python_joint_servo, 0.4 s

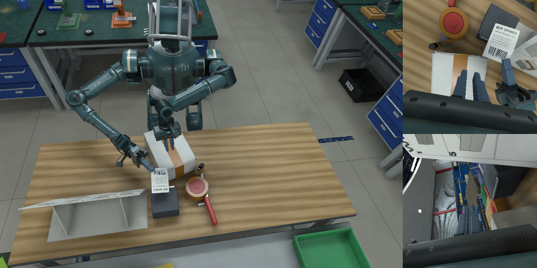R joints 79 53 -104 104 112 20 -122, 580 -111 149, 73 68 -5, -4 -4 -100, 0. L joints 121 2 -112 76 -69 78 83, 511 -26 219, 23 6 -97, 27 -96 0, 14. Torso joints 334. Base. Camera 1172 9 1167, -61 10 -79, 9 99 5
right.servo_j([1.382, 0.934, -1.812, 1.822, 1.954, 0.351, -2.132])
right.gripper.move(0.000)
left.servo_j([2.104, 0.040, -1.950, 1.330, -1.204, 1.361, 1.447])
left.gripper.move(0.014)
torso.move(0.334)
base.move(0.000, 0.000, 0.000)

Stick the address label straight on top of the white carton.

right.servo_j([1.377, 1.071, -1.826, 1.968, 1.735, 0.323, -1.972])
left.servo_j([2.122, 0.006, -1.936, 1.357, -1.185, 1.369, 1.531])
left.gripper.move(0.067)
